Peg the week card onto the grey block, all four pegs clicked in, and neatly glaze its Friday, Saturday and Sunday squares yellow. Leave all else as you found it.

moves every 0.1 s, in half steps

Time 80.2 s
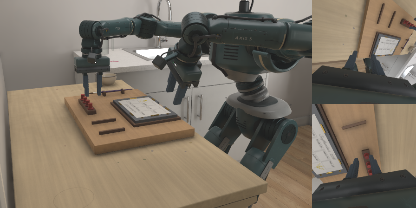C518 R444584522498600499409498459032e487531586 L511569469480588542463453580040e597527452

R482508496502500495500
R492504499502500496500e543522449
Re524512471
hold
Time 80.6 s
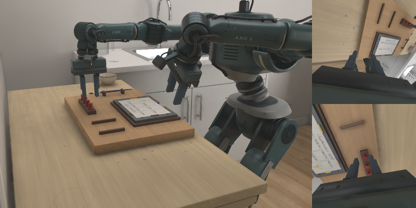C518 R442584522500600500409500459032e495536575 L512569469480588543463453580040e597527452

R497500501
hold
hold
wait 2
R495522506e472510533
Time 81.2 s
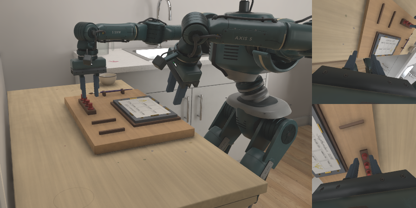C518 R442584522500600500409500459032e495536575 L512569469480588543463453580040e597527452

R492544514e454518554
R493552516e463522545 Le500500500
R499544508
R502528501
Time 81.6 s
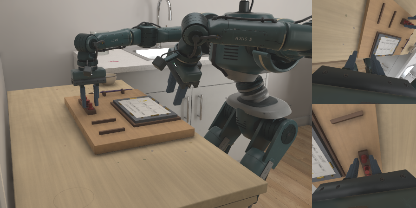C518 R441594524500600501409500459032e488540582 L512569469480588543463453580040e597527452

hold
hold
R499500502500500500468
hold
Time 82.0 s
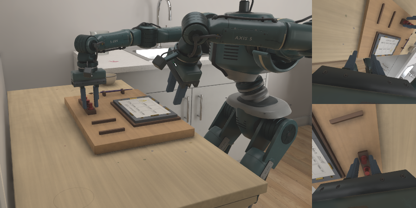C518 R441595524500600501409500459025e488541582 L512569469480588543463453580040e597527452

hold
hold
hold
hold
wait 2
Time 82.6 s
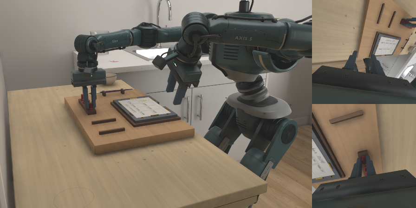C518 R441595524500600501409500459014e488541583 L512569469480588543463453580040e597527452

R501464498
R506432496
R530430483
R560456470
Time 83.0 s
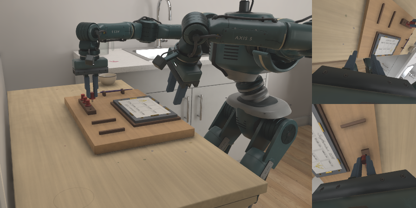C518 R445584522500600500409500459014e489535582 L512569469480588543463453580040e597527452

R580480457
R589494452
R595500450
R595502450
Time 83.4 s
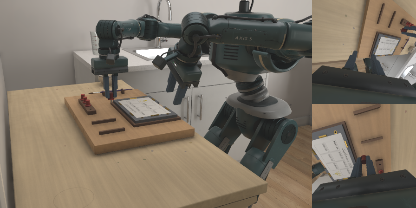C518 R464582512500600501409500459014e489533583 L512569469480588543463453580040e597527452

R592502451
R592502451
R592502451
R588502454498500499500
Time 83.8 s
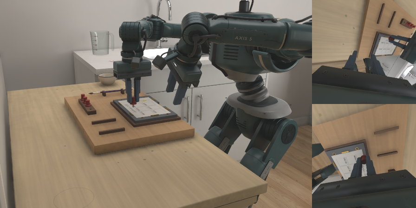C518 R480583503500600501409500459014e494533576 L512569469480588543463453580040e597527452

R557500471
hold
R500500500
hold
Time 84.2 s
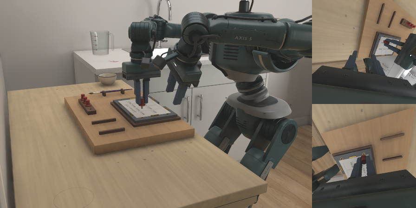C518 R488583499500600500409500459014e497533574 L511569469480588543463453580040e597527452

R499504502
R498520505
R497538507
R499544506
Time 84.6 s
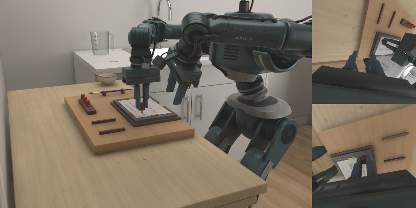C518 R487588500500600500409500459014e495535575 L511569469480588543463453580040e597527452

R500538504
R500530500
R500522500
R500518500
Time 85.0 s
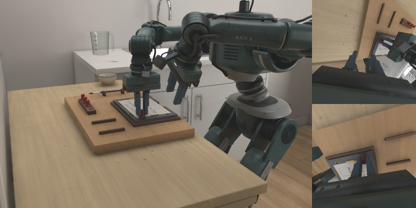C518 R487593501500600500409500459014e494538575 L512568469480588542463453580040e597527452

R500516500
R500516500
R500514500
R500516500
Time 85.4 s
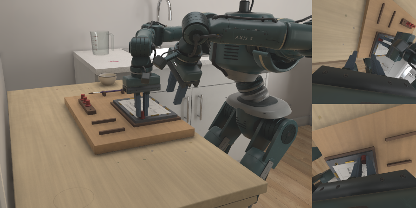C518 R487594501500600500409500459014e494539575 L512568469480588542463453580040e597527452

R500518500
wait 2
R500512500501500498510
R500506500501500498513
hold
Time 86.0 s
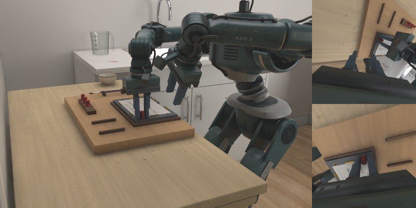C518 R487595501500600500409500459026e494539575 L511569469480588543463453580040e597527452

hold
R500498500
R497492501500500500503
R489460504
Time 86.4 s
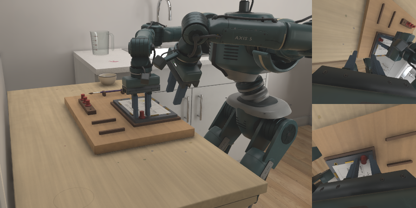C518 R487594501500600500409500459030e494539575 L511569469480588543463453580040e597527452

R477432512
R449446530
R425480545
R410500554
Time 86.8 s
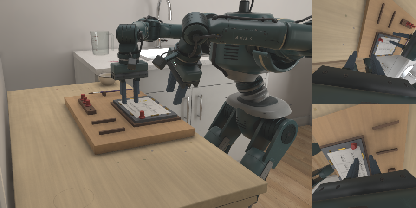C518 R475585508501600500409500459030e491534580 L511569469480588543463453580040e597527452

R410502554
R410502554
R408502553
R408502553
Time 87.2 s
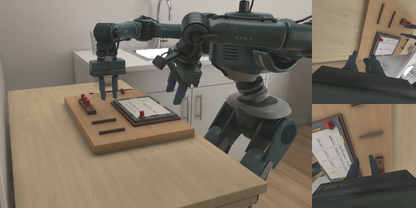C518 R456585519501600500409501459030e485535588 L511569469480588543463453580040e597527452

R410502554
R410502554
R416502550
R446502533
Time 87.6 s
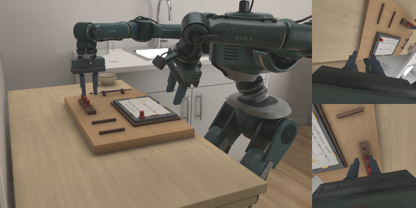C518 R439585530501600500409501459030e484535590 L511569469480588543463453580040e597527452

R482500512501498503500
hold
hold
R496522509
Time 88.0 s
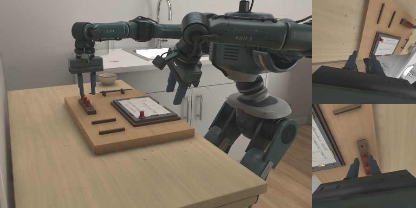C518 R438585531500600500409500458030e484535590 L512569469480588543463453580040e597527452

R494542519
R494550517
R498542505
R501524498
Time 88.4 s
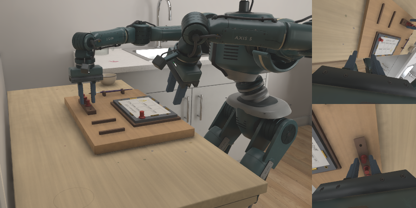C518 R437595533500600500409500458030e481540594 L511569469480588543463453580040e597527452

hold
hold
R499500502500502500470
hold
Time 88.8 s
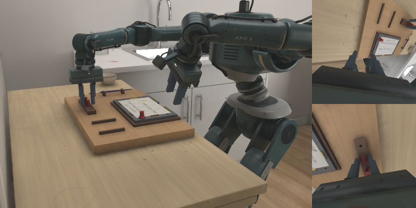C518 R437595533500600500409500459022e481540594 L512569469480588543463453580040e597527452

hold
hold
hold
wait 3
R501464498
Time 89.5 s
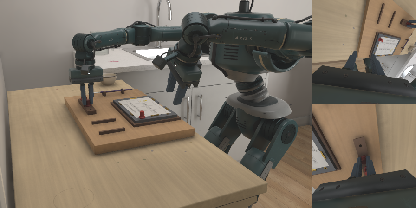C518 R437595533500600500409500459014e481540594 L512569469480588543463453580040e597527452

R508432497
R534430489
R564456480
R587480473
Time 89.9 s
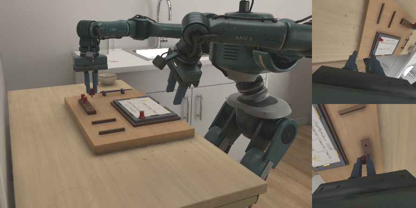C518 R444583531499600500409500459014e481534596 L512569469480588543463453580040e597527452

R597494469
R601500466
R603500465
R602500467
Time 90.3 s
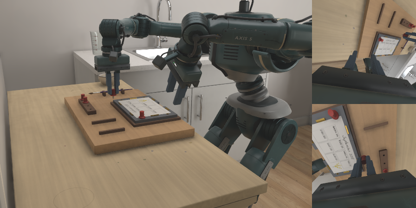C518 R464582524499600500409500459014e481533597 L512569469480588543463453580040e597527452

R601500466
R601502466
R601502466
R601500466499498497500
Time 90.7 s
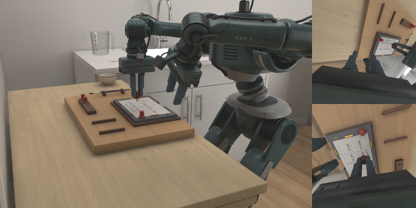C518 R485583517499600500409500459014e483532591 L512569469480588543463453580040e597527452

R601500466
R600502468
R594502470
R559500480
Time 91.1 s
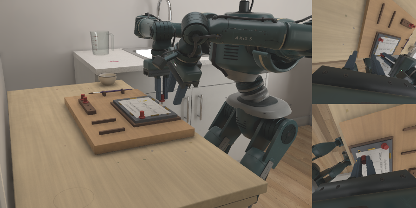C518 R506583510500600500409500458014e489532583 L512569469480588543463453580040e597527452

R523500493
hold
hold
R498502499
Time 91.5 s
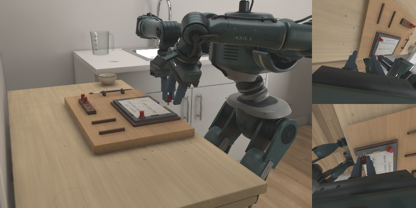C518 R509583509500600500409500458014e490532582 L511569469480588543463453580040e597527452

R497518503
R497536507
R498542505
R499538502
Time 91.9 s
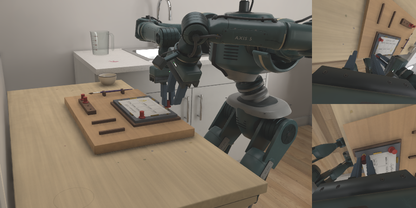C518 R508588510500600500409500458014e489534582 L511569469480588543463453580040e597527452

R500530500
R500522500
R500518500
R500516500
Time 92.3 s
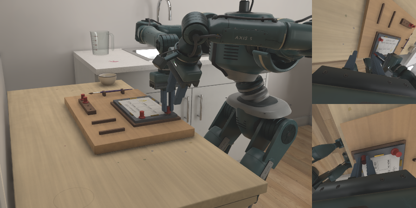C518 R508593510500600500409500458014e489537582 L512569469480588543463453580040e597527452

R500516500
R500514500
R500514500
R500516500
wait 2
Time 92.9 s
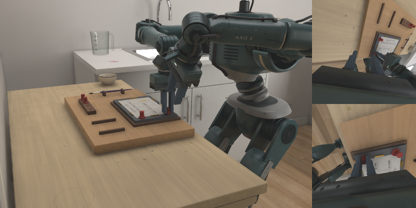C518 R508594510500600500409500458014e489537582 L512568469480588542463453580040e597527452

R500510500500500500510
R500506500500500500513
R500504500
hold
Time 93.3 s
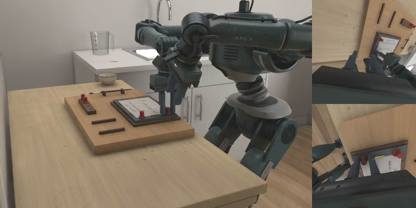C518 R508595510500600500409500458027e489537582 L512569469480588543463453580040e597527452

hold
R497492501500500500503
R489462504
R474434508
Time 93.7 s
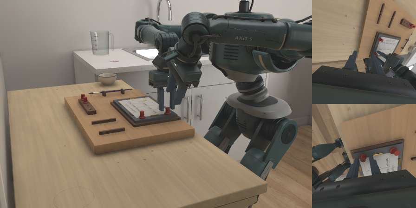C518 R507592510500600500409500458030e488536583 L511569469480588543463453580040e597527452

R445444521
R418478531
R401498539
R401502539
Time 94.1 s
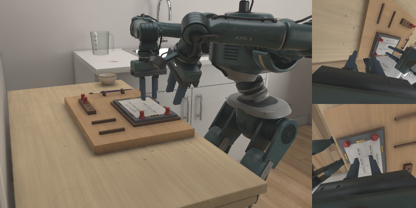C518 R490585517500600500409500458030e484533591 L511569469480588543463453580040e597527452

R401502539
R401502539
R401502539
R402500537
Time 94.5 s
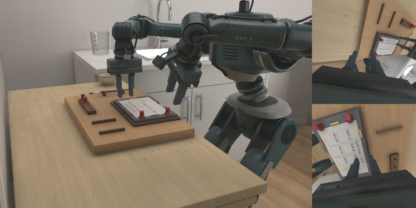C518 R470585525500600500409500458030e479534599 L511569469480588543463453580040e597527452

R401500539
R401500539
R401502539
R400502537
